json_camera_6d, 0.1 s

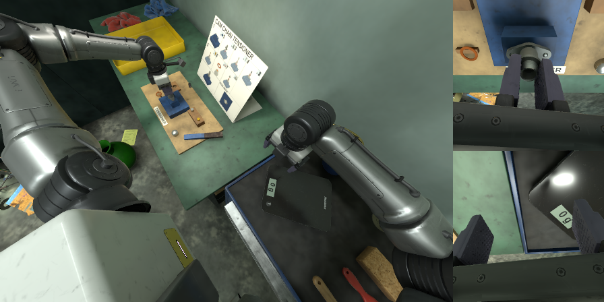R 170 11 472, 0 40 92, 63 71 -31, 94. L -267 -277 685, 0 40 92, 38 85 -37, 20. Base. Camera 637, 0 -40 -92
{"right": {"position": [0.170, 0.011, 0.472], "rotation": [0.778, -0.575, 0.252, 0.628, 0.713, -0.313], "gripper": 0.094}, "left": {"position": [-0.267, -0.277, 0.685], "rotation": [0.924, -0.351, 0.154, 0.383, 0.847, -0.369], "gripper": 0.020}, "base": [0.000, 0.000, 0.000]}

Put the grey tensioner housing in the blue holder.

{"right": {"position": [0.170, 0.011, 0.472], "rotation": [0.778, -0.575, 0.252, 0.628, 0.713, -0.313], "gripper": 0.094}, "left": {"position": [-0.267, -0.276, 0.688], "rotation": [0.924, -0.351, 0.154, 0.383, 0.847, -0.368], "gripper": 0.015}, "base": [0.000, 0.000, 0.000]}
